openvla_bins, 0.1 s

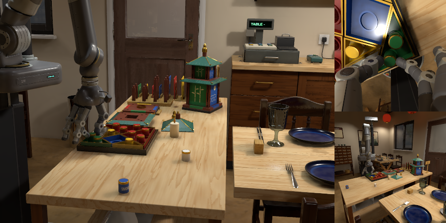R -279 73 1516, -1 97 26, -65 19 -74, 24, tips 0 -25 175, 30 97 176, 0 22 178, -30 97 176. Base. Camera 515, 2 -97 -25

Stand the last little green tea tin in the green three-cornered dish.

128 128 128 128 128 128 17 128 124 129 128 128 128 128 133 129 128 128 128 128 128 128
